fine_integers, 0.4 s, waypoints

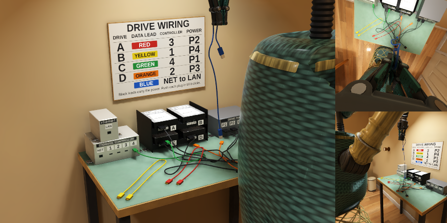R 523 -114 508, -9 2 -100, -13 -99 -1, 3. Base. Camera -493 692 619, 82 -49 -30, -52 -85 -3
52272,-11448,50809,-31167,2090,1370,288,0,0,0

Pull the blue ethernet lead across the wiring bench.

53122,-27445,50127,-31249,2086,1411,0,7,0,5
